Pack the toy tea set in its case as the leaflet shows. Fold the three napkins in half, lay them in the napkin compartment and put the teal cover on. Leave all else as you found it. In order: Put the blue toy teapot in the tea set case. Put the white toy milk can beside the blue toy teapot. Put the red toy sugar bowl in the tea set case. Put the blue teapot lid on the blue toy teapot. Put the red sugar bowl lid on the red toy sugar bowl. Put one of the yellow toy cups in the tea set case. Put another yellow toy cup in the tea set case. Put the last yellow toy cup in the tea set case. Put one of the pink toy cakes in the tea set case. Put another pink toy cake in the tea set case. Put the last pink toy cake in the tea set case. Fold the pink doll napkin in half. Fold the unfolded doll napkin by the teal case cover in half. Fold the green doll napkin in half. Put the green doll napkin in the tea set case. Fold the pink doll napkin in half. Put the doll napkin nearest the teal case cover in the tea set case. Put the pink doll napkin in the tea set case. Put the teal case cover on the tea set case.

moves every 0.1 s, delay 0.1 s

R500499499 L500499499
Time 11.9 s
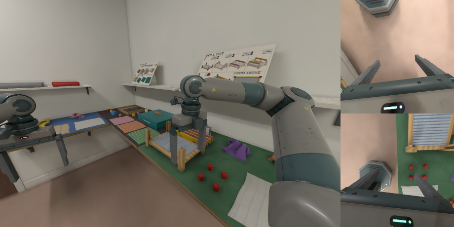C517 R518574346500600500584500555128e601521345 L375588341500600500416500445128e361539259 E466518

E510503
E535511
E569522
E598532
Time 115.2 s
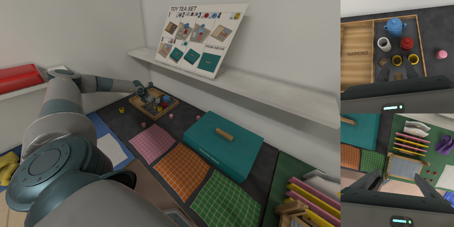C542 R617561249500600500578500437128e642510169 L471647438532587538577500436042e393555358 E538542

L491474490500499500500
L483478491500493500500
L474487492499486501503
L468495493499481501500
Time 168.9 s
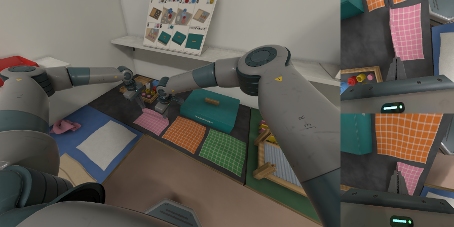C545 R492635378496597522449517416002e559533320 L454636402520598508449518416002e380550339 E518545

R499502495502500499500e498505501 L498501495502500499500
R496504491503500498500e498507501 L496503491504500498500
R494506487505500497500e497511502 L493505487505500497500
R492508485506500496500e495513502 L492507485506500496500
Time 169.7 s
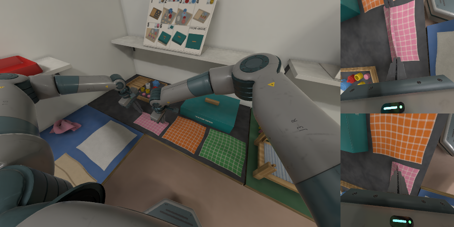C545 R488640371503595533450530418002e557537321 L450641395526595518450529418002e370553331 E518545

R494513487506500497500e491520502 L493513486506500497500
R494514487506500497500e494525502 L494513487506500497500
R494514487505500497500e494530502 L494514487506500497500
R494513488505500497500e495529501 L494512489505500497500e493504491
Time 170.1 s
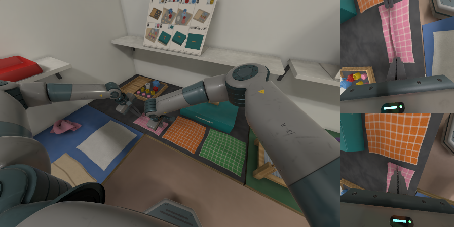C545 R486645367507592539452537421002e555544322 L447645391530592525452537421002e364555325 E518545

R495510490504500498500e495525501 L495509490504500497500e492505489
R497506493503501499500e496517500 L497506493
R499502496e497509500
R500501497501500500500e497506500 L500500498501500500500
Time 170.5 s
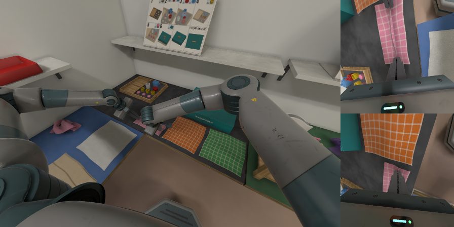C545 R484649364509590543452542423002e554552322 L445649388533590529453542422002e360557321 E518545

L501499499
R501499499
hold
R501498499500500500510 L500498499500500500510
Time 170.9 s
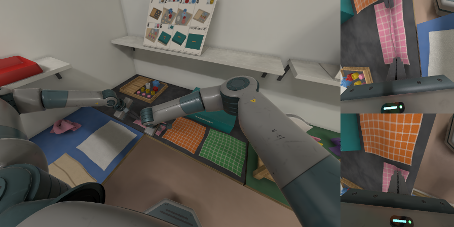C545 R484649364509590544452542423002e554553322 L445649388533590529453542422002e360557320 E518545

hold
R500497497500500500526 L499497498500500500516
R498497494 L498497494
R495497490500500500504 L496497490500500500504
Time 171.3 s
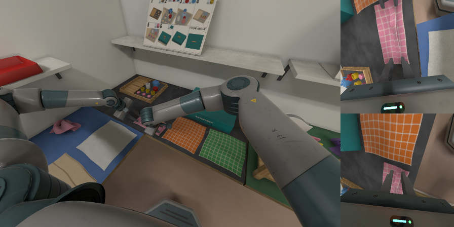C545 R484649364509590543452542423028e554553322 L445649387533590529453542422028e360557320 E518545

R493498487 L494497487
R492498485 L492498485
R492499484 L492499484
R493499485e494510500 L492499485
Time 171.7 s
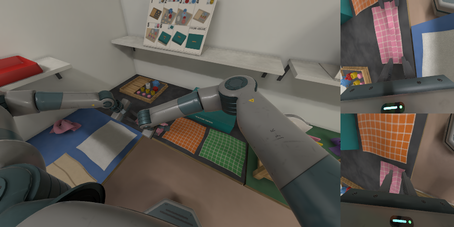C545 R481648360509590543452542423032e552553322 L442649383533590529453542422032e357557317 E518545

R494499488e498515500 L494498487e494499491
R496498491e499515499 L496497491
Re499508500 L499497495e499495498
hold
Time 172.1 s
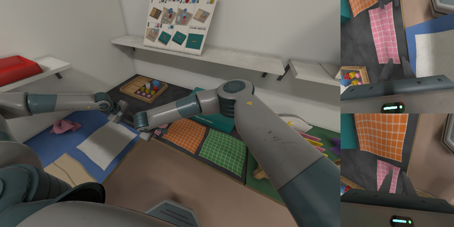C545 R479649356509590543452542423032e552557322 L440649380533590529453542422032e355557313 E518545

hold
hold
hold
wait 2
L501499498
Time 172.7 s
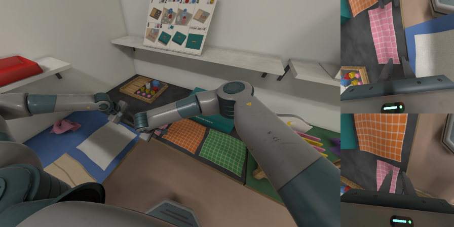C545 R479648356509590543452542423032e552557322 L440648379533590529453542422032e354557312 E518545

hold
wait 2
R502496501498500501494 L502496501498500502495
R503493503495500503486 L503493503495500504486
R505490507490500505500 L506490507491500506500
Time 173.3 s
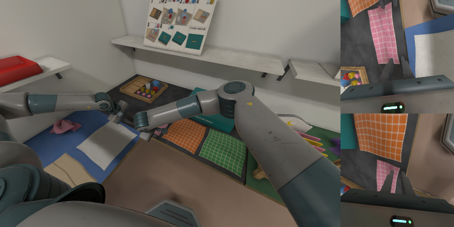C545 R479648356508590542452541422018e552557322 L440648379532591528453540422018e355557313 E518545

R507490510487500507494 L507489509488500507494
R507493512486500509500 L509492511486500508500
R508496513486500509496 L509495512485500509496
R508499513485499509500 L509498512484500509500
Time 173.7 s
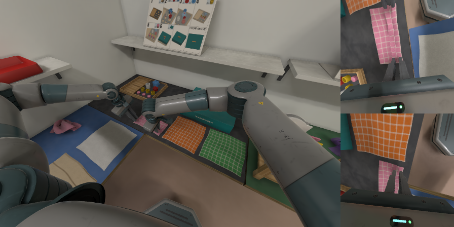C545 R481645360500596528449524417006e560557322 L443645383524596513450524417006e361555322 E518545

R507500513485499508500 L509499512485500509500
R507500511488500507500 L508499510488500507500
R505499508491500506500 L507499507491500506500
L504498503
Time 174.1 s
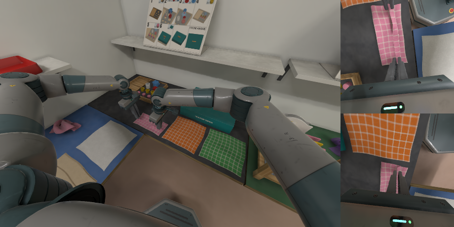C545 R483645364490599511448504414006e565561321 L445645387514599496448504415006e374554335 E518545

R502499501498500501504 L502498501498500501504e509497508
R501499499500500500504 L500498499500500500504
R500499499500500500504 L500499499500500500497
R501499499500500500497
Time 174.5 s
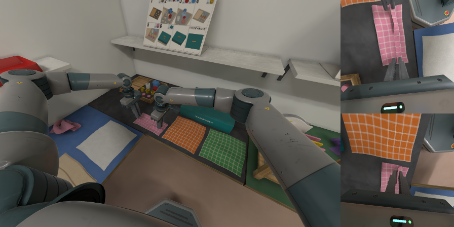C545 R484645365488599507448500414010e566563321 L446645388512599493448500414003e378553338 E518545

hold
hold
hold
R502500502 L502500502
R505502506 L504501507
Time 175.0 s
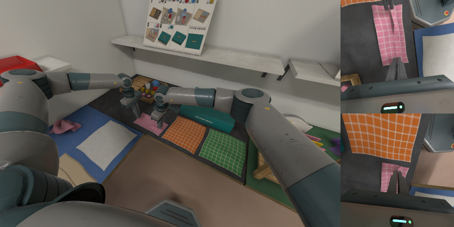C545 R484645365488599507448500414004e566563321 L446645388512599493448500415004e378553338 E518545

R507505510 L507504511
R508508512500501500500 L508507512
R506511508 L507510508
R503512503 L503511503501500500500
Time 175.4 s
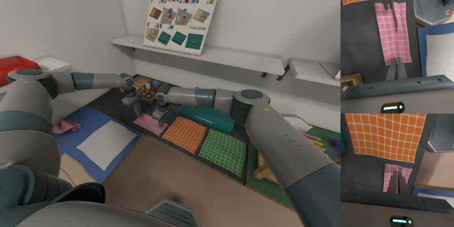C545 R486647369488599507448500415004e566565321 L448648392512599492448499415004e382554341 E518545

R500508497 L499509497
R497504493 L497505493
R495501490 L496501491
R495500489 L495499490
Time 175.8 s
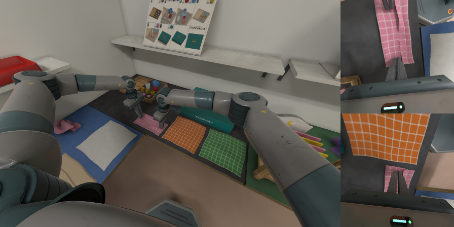C545 R486650369489599507448500415004e565566320 L448651392512599493448500415004e382555341 E518545

R495499489 L494499489
R495498489 L494499489
R495498489 L495499489
R495499489 L495499489
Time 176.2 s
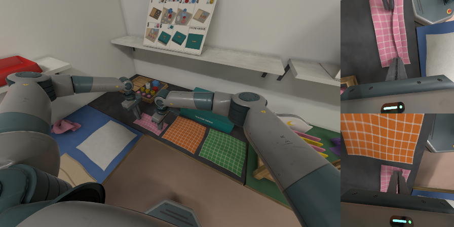C545 R484651366489599507448500415004e565566321 L446651388512599493448500415004e379555339 E518545

R496499491 L496499490
R497499493 L497499493
hold
hold
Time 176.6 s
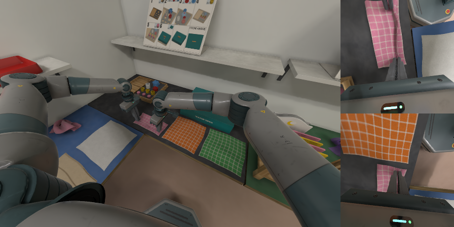C545 R482651363489599507448500415004e565566321 L444651385512599493448500415004e376555337 E518545

L500498498
hold
hold
hold
hold
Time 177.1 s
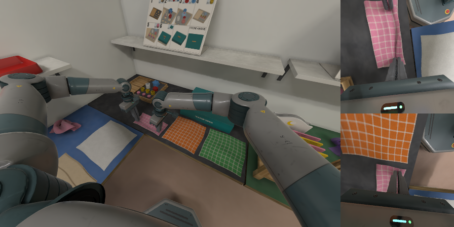C545 R482651362489599507448500415004e565566321 L444651385512599493448500415004e376555336 E518545

R499499497 L500499497
R498499494 L498499495
R497499491 L496499492
R496498490 L495499490
R495498489 L495499488
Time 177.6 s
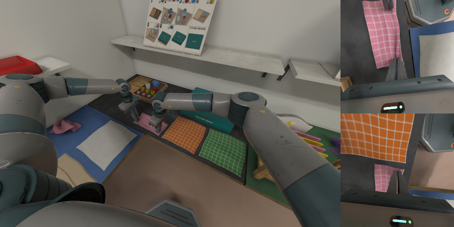C545 R481651360489599507448500415004e565566321 L443651383512599493448500415004e375555335 E518545

R494498489 L495499488
R494498488 L494498488
R494496489 L495495489
R495489489 L495488490
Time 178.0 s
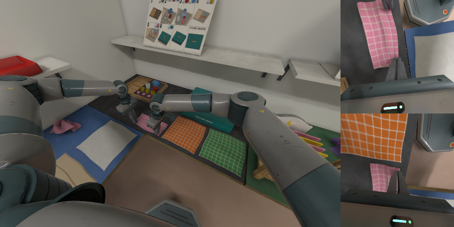C545 R479650357489599507448500415004e564566321 L441651380512599493448500415004e372555333 E518545

R496481491 L496481491
R497479492 L497479492e494491496
R498483494 L498482494
R499490496 L499489496
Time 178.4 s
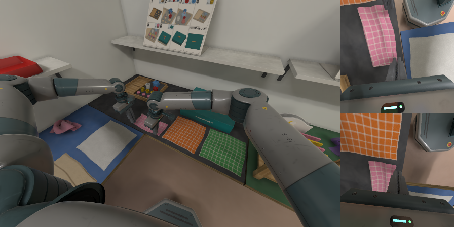C545 R477645354489599508448500415004e564563321 L439645377512599494448501415004e369553330 E518545

hold
hold
hold
R510499500500500500504 L510499501500500500504
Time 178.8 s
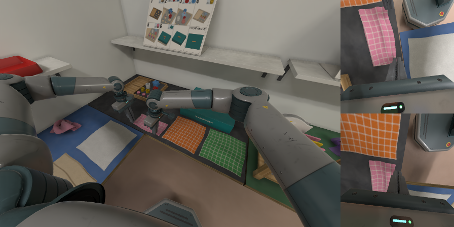C545 R477643354489599507448500415004e564561321 L439644376512599493448500415004e368552329 E518545

R522499502500500500506 L522498503500500500507
R538499506 L537498506
R549499508500500501505 L548498508500500501504
R554499508 L554498508
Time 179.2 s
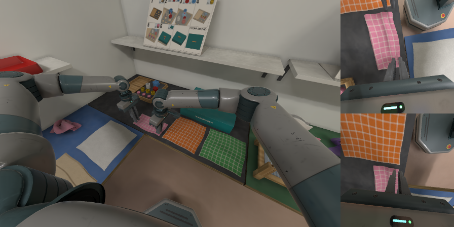C545 R486643355489599507448500415015e570561321 L448643378512599493448500415015e372552333 E518545

R555499508500500500504 L556498508500500500505e542500532
R555498508 L555498508e543500530
R555498508500500500505 L555498509500500500504e546499528
R556499509500500500500 L555499509e546502526
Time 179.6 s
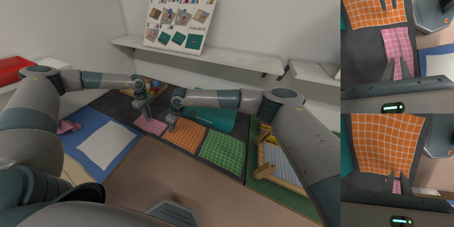C545 R505643358488599508448500415024e587560317 L467644381511599492448499414024e387552344 E518545

R556499508500500500504 L556498509501500500505e548501524
R556499508 L556498508e549502522
R555498508500500500505 L556498509501500499504e550502520
R556499509 L555498509
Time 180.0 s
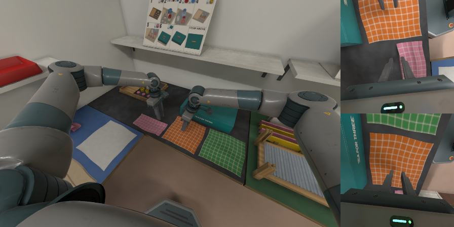C545 R525643361488599508448500415033e602560311 L487643384511599493448499415033e404552353 E518545

R555499509 L555499509500500499503
R554503509 L554502509
R551507509 L551506509
R542512508 L541511508
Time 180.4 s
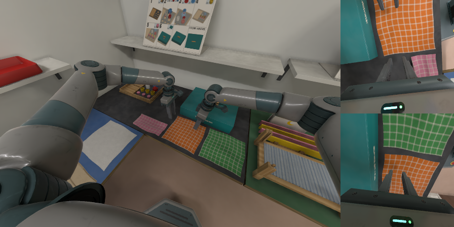C545 R545644365487599508448500415033e614560305 L507644388511599492448499415036e422553358 E518545

R531513506500500500503 L530513506
R516509503 L516509503
R506503501 L507503501
L501500500501500500500
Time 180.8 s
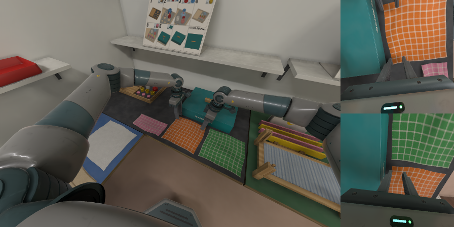C545 R555648367487599507448499415036e619562300 L516648390511599492448499415036e434557360 E518545

R500499499500500499500 L500499499
hold
hold
hold
hold
